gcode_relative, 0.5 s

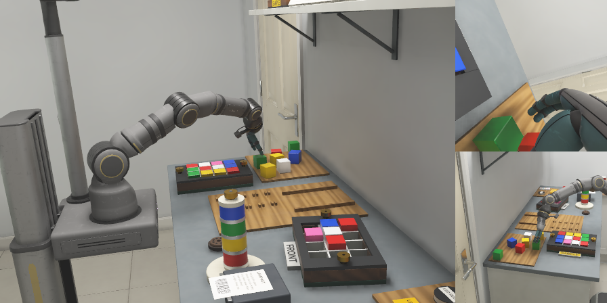R 572 377 989, 34 3 -94, -9 100 0, 62, tips 13 2 104, 18 77 105, 4 77 106. Base. Camera 223 -1306 1493, 13 95 -28, 99 -16 -7

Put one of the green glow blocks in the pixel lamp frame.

G91 G1 X1.0 Y-0.8 Z-18.2 A0.0 B0.0 C0.5 S49.3
M100 (thumb) 0.0 6.7 0.0
M100 (index) 0.1 -5.5 -0.8
M100 (middle) 0.0 -4.3 -1.0
